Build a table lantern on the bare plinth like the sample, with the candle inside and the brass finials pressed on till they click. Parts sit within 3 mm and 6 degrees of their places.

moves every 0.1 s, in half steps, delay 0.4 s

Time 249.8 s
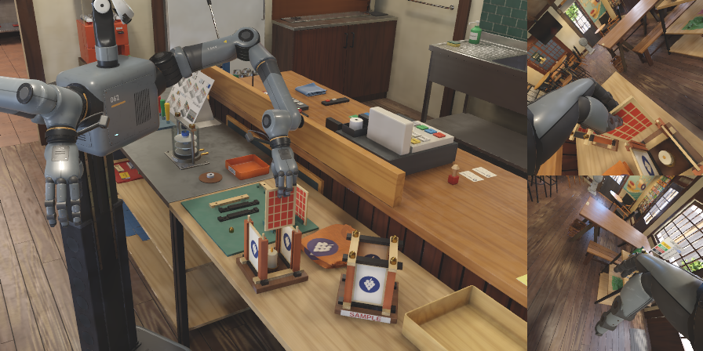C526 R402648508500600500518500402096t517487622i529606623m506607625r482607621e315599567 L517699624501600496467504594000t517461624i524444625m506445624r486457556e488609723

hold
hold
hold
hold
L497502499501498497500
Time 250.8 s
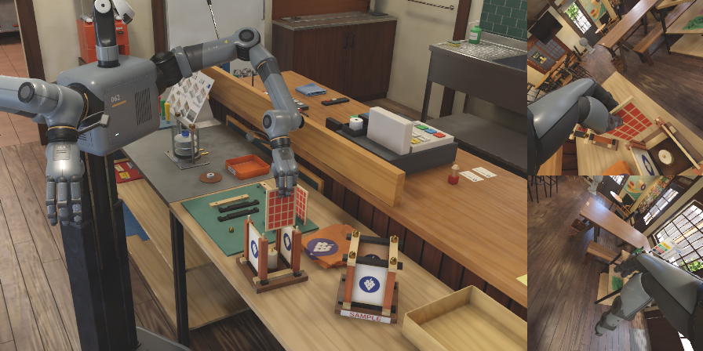C526 R403647509500600500518500402096t517487622i529606623m506607625r482607621e315599567 L517699624502600497467504594000t517461624i524444625m506445624r486457556e487608722

L501512502
hold
L498500501
hold
hold
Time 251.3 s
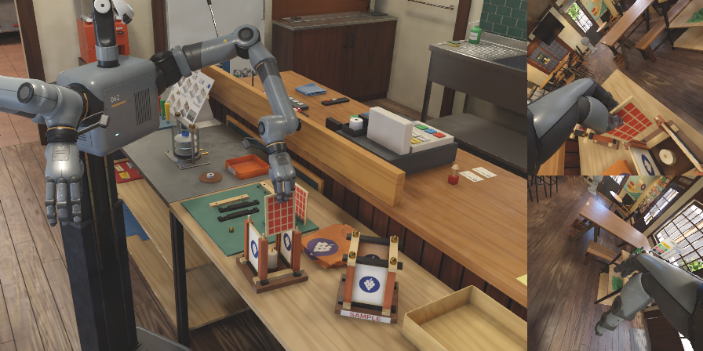C526 R403648509500600500518500402096t517487622i529606623m506607625r482607621e315599567 L516704624506600497466504594000t517461624i524444625m506445624r486457556e488606718

hold
hold
L500502500
L500504500
L500506500
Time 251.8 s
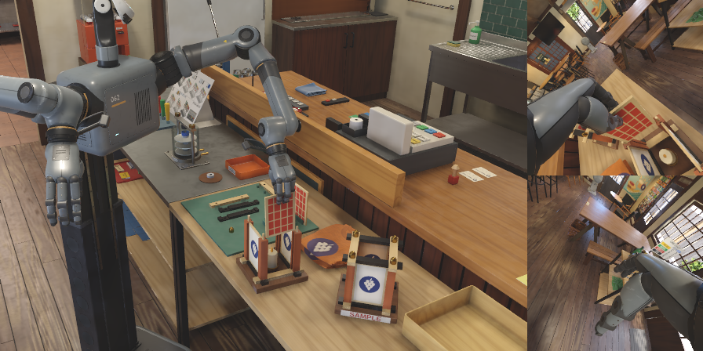C526 R403648509500600500518500402096t517487622i529606623m506607625r482607621e315599567 L516705624506600497466504594000t517461624i524444625m506445624r486457556e488606717

L500504500
L500502500
hold
hold
hold
hold
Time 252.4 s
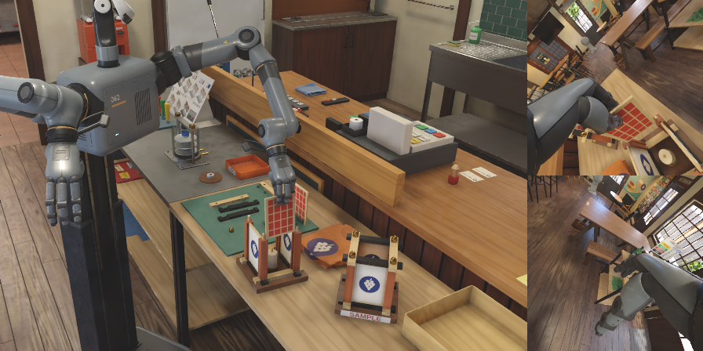C526 R403648509500600500518500402096t517487622i529606623m506607625r482607621e315599567 L516706624506600497466504594000t517461624i524444625m506445624r486457556e488607717

L499500498
L498502496
L498506496
L499508498
hold
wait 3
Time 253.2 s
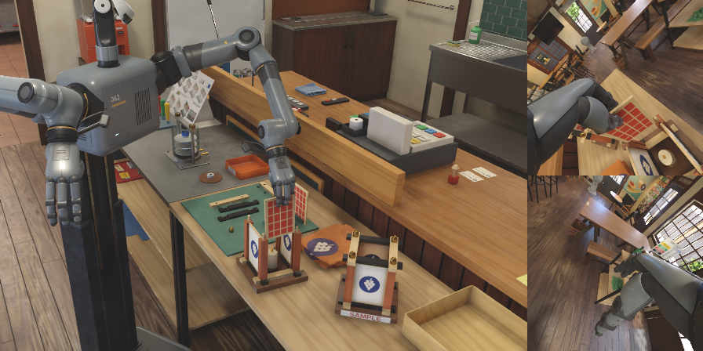C526 R403648509500600500518500402096t517487622i529606623m506607625r482607621e315599567 L516707623506600497466504594000t517461624i524444625m506445624r486457556e488607716

hold
L501506502496502502500
L507516505495502504500
L510532511496502506500
L508548507496500506500
L504572505497500504500
L500590500
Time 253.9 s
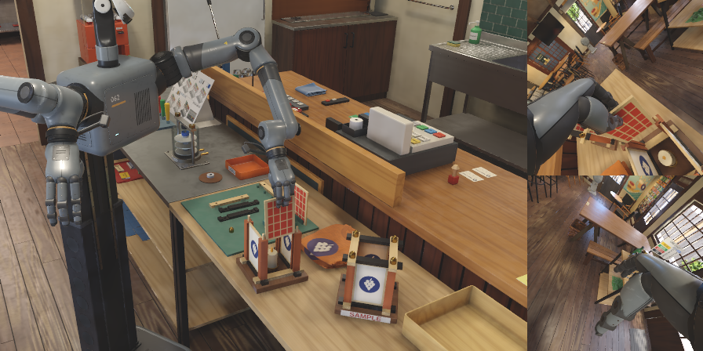C526 R403648509500600500518500402096t517487622i529606623m506607625r482607621e315599567 L516707623505600497466505594000t517461624i524444625m506445624r486457556e489609717

L498596501
L498592501
L498576501
L500554500499500498500
L501536502
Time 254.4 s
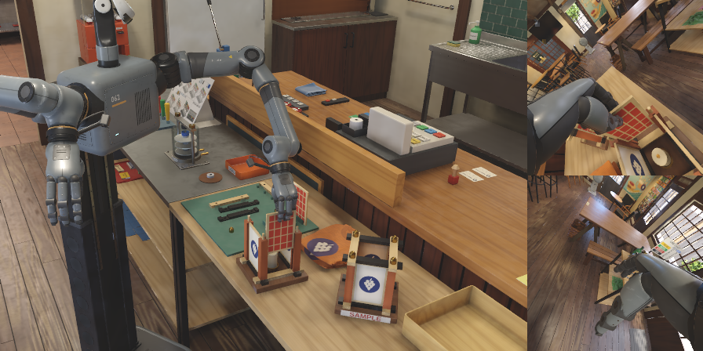C526 R403647509500600500518500402096t517487622i529606623m506607625r482607621e315599567 L517724625501600494467506594000t517461624i524444625m506445624r486457556e491626719

L499522503
L497510499
hold
L500500500
hold
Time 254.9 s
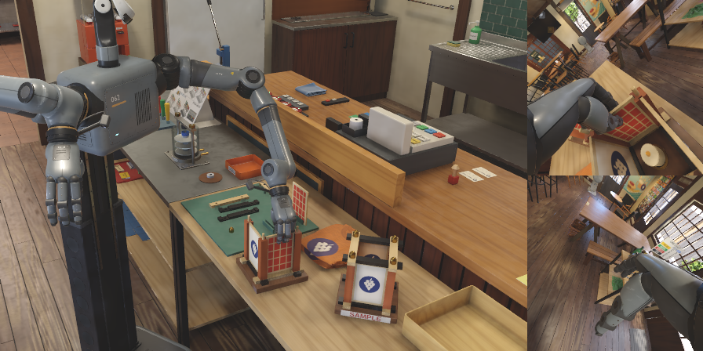C526 R403647509500600500518500402096t517487622i529606623m506607625r482607621e315599567 L517741624501600494467506594000t517461624i524444625m506445624r486457556e490642718

Lt503483494i499509497m500507497
Lt501494498i500503499m500502499
Lt500501500i500499500m500499500
Lt500501500i500499500m500499500
Lt500502500i500498500m500498500
Lt500502500i500498500m500498500
Lt500506500i501495500m500494500r500501502
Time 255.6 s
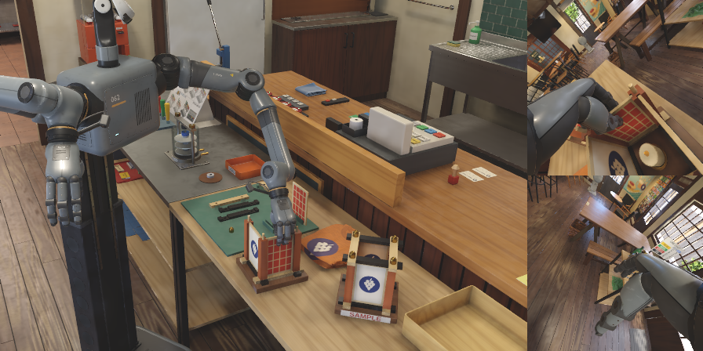C526 R403648509500600500518500402096t517487622i529606623m506607625r482607621e315599567 L517743624501600494467506594002t517462624i524443625m506444625r486457556e490643717

Lt500507500i501494500m500493500r500501505
Lr500502506
Lr500502506
Lr500501505
Lr500500504
L500498500
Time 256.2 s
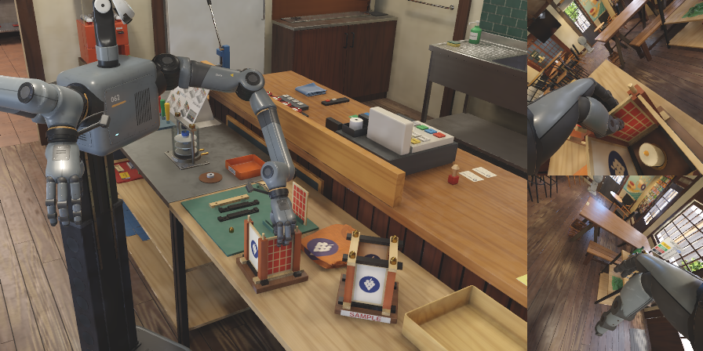C526 R403648509500600500518500402096t517487622i529606623m506607625r482607621e315600567 L517743624501600494467506594014t517468624i525438625m506438625r487458558e490643717

L500484500
L500468500
L500442500
L501420502
L503408512500494500500
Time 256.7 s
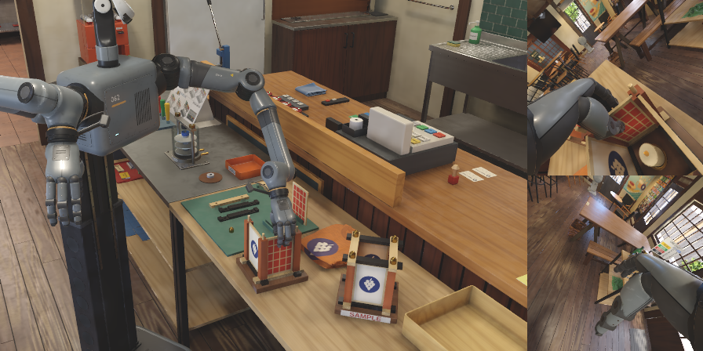C526 R403648509500600500518500402096t517487622i529606623m506607625r482607621e315599567 L517743624501600494467506594019t517471624i525435625m506436625r487460566e490643717

L503414525501486502500
L509442545502476504500
L514476565502468504500
L516500574501464502500e486438498
L518508573501464502500e487462511
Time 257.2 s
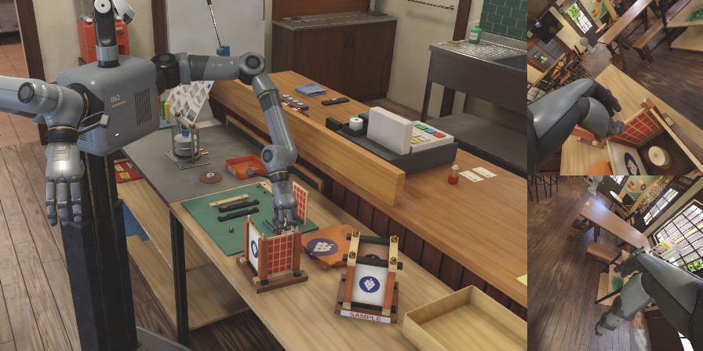C526 R403648509500600500518500402096t517487622i529606623m506607625r482607621e315599567 L518726625502600494465507594019t517471624i525435625m506436625r487460566e491626719

L519514575501464502500e489492537
L516514574501464502500e487506551
L515516577504464503500e485508552
L515514575503464501500e484510550
L514512573503464501500e484510545
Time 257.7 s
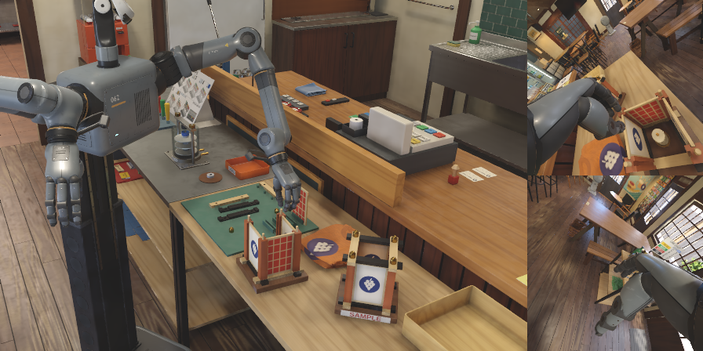C526 R402648509500600500518500402096t517487622i529606623m506607625r482607621e315600567 L521719640501600495442505582019t517471624i525435625m506436625r487460566e488607720

L515512573501464502500e484514544
L517512572501464502500e482518545
L516514574503462501500e481518543
L515514575502464499500e478520542
L516512574500464500500e476520543
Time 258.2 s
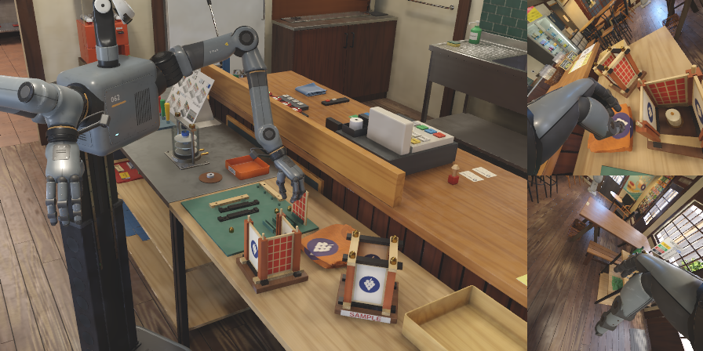C526 R403647509500600500518500402096t517487622i529606623m506607625r482607621e315599567 L526723663501600496416503555019t517471624i525435625m506436625r487460566e484609734

L516512574501464502500e476520541
L516512574503464501500e480518532
L515512573502464499500e482518527
L516510574502464499500e480516528
L516512574503464501500e484518521
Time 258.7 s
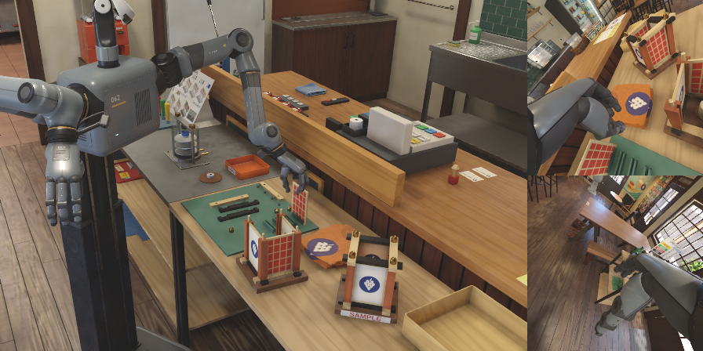C526 R403648509500600500518500402096t517487622i529606623m506607625r482607621e315600567 L531727683501600497403501523019t517471624i525435625m506436625r487460566e478614746

L516512574503462501500e486516518
L516512574502462499500
L516514574502464499500
L515524562500470500500
L512536552502474499500
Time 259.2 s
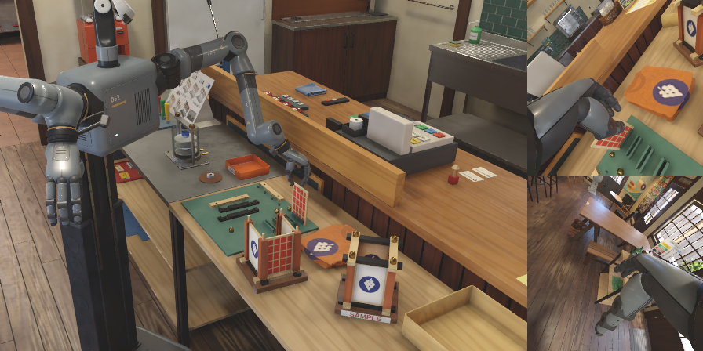C526 R403648509500600500518500402096t517487622i529606623m506607625r482607621e315600567 L535730701501600499400500492019t517471624i525435625m506436625r487460566e472619754

L506540530502484499500
L503534510
L500520500
hold
hold
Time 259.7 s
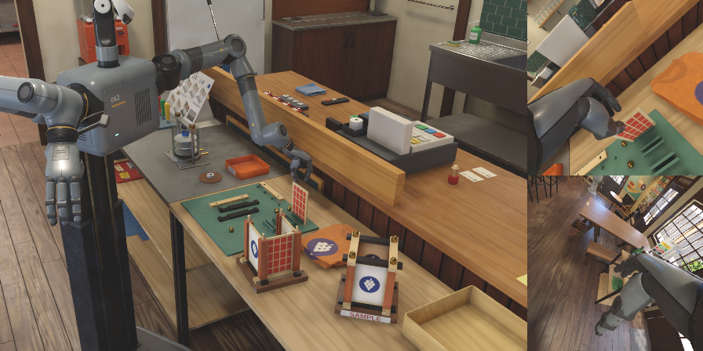C526 R403647509500600500518500402096t517487622i529606623m506607625r482607621e315600567 L540736721501600499409500458019t517471624i525435625m506436625r487460566e472622755

hold
hold
hold
L503508496
L504518494500502500500
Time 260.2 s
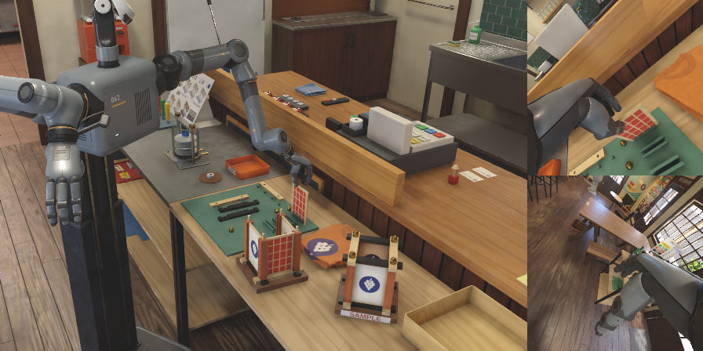C526 R403648509500600500518500402096t517487622i529606623m506607625r482607621e315600567 L540741723501600500410501456019t517471624i525435625m506436625r487460566e474625754

L503530496
L500536500
L500532500
L500524500
hold
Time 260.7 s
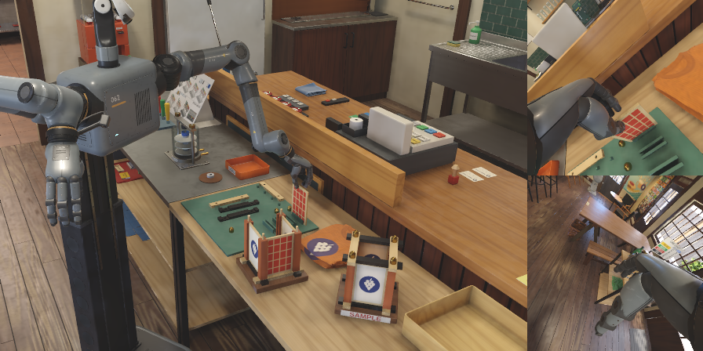C526 R403648509500600500518500402096t517487622i529606623m506607625r482607621e315600567 L541744722501600500410501457019t517471624i525435625m506436625r487460566e475626753

L498502501
hold
hold
Lt500496500i500504500m500503500
Lt500494500i499506500m500506500
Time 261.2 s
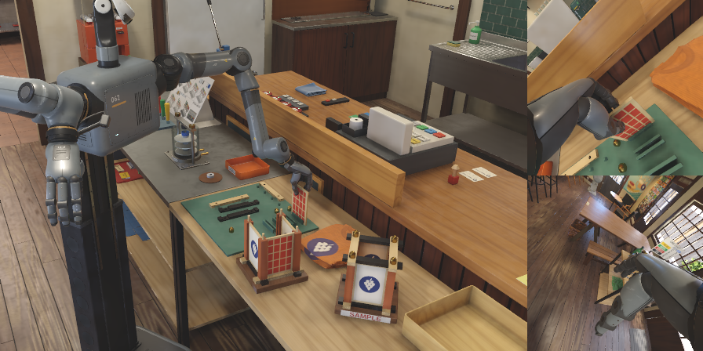C526 R403647509500600500518500402096t517487622i529606623m506607625r482607621e315600567 L541750722501600500410500457019t517471624i525435625m506436625r487460566e477631750

Lt500494500i499507500
Lt500494500i499507500m500506500
Lt500495500i499507500m500506500
Lt500495499i499506499m500506499
Lt500498499i500504499m500501499
Lt501490496i500506497m500503497r500500499
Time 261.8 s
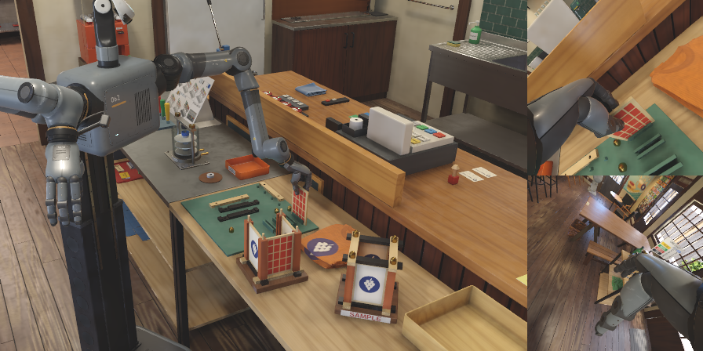C526 R403648509500600500518500402096t517487622i529606623m506607625r482607621e315600567 L540750722501600500410500457009t517466624i525441625m506440625r487460566e477631750

Lt502481493i499509496m500506496r500500497
Lt503477491i499512495m500508496
L500500500r500500497
Lt503479492r500500497
hold
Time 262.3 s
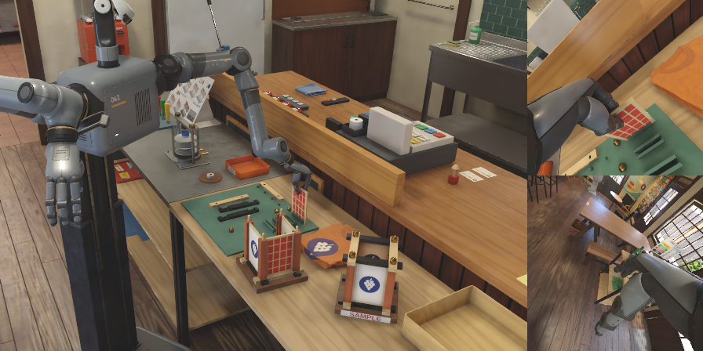C526 R403648509500600500518500402096t517487622i529606623m506607625r482607621e315600567 L540750722501600500410501457003t517464624i524445625m506445624r487460566e477631750

Lt503480492i499513495r500500497
hold
Lr500499497
hold
L500496500
L500484500r500499498
